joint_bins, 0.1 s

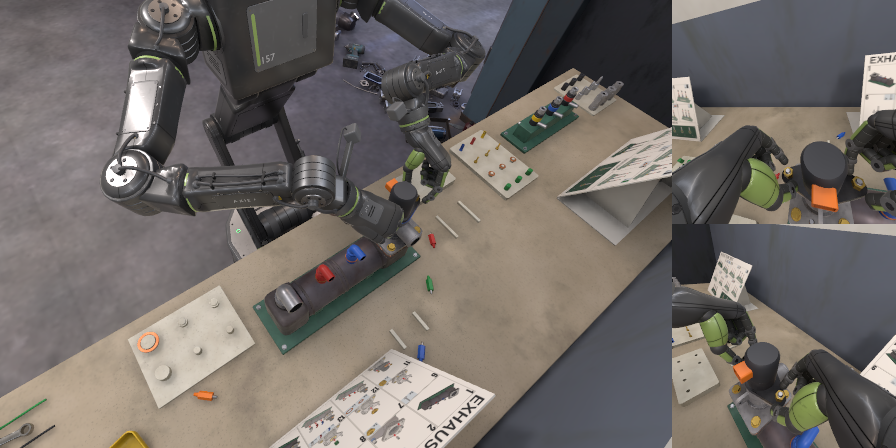R joints 72 38 -68 95 83 -58 31, 523 -43 212, -22 38 -90, 86 50 0, 12, tips 15 28 125, 15 66 125, 6 44 73, -10 40 65, -21 39 58. L joints 68 31 -69 116 33 -94 110, 519 59 212, 22 -38 -90, -87 -50 0, 13, tips 15 -27 124, 15 -67 125, 7 -43 74, -9 -41 66, -21 -39 60. Torso joints 443. Base. Camera 769 -378 821, -40 35 -85, 58 81 6

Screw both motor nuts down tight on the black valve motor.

128 128 128 128 128 128 128 18 128 133 128 129 124 128 128 128 130 128 128 129 128 128 129 128 128 128 128 128 128 128 24 128 124 128 128 132 128 128 128 128 128 128 128 128 128 128 128 128 128 128
